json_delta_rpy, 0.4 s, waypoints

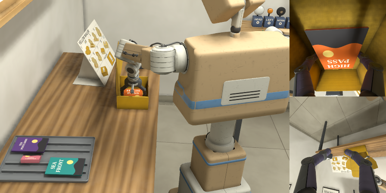R 378 -210 205, 50 40 -77, -63 78 0, 36, tips 0 -26 146, 0 26 147. L 572 245 19, 36 -11 -93, 27 96 0, 102, tips 0 60 147, 0 -58 147. Base. Camera -1209 725 1048, 83 -26 -49, -28 -96 3

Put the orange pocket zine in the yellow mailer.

{"right": {"position": {"x": 0.0, "y": -0.1, "z": 0.0}, "rotation": {"roll": -0.1, "pitch": 0.0, "yaw": 0.0}, "grip": 0.29, "thumb": {"thumb_x": 0.0, "thumb_y": -0.2, "thumb_z": 0.1}, "index": {"index_x": 0.0, "index_y": 0.4, "index_z": 0.1}}, "left": {"position": {"x": -0.3, "y": -0.3, "z": -0.4}, "rotation": {"roll": 0.2, "pitch": 0.0, "yaw": 0.0}, "grip": 0.96, "thumb": {"thumb_x": 0.0, "thumb_y": 8.6, "thumb_z": 0.0}, "index": {"index_x": 0.0, "index_y": -11.6, "index_z": -0.1}}, "base": {"forward": -0.1, "left": 0.2, "turn_left": 0.0}}
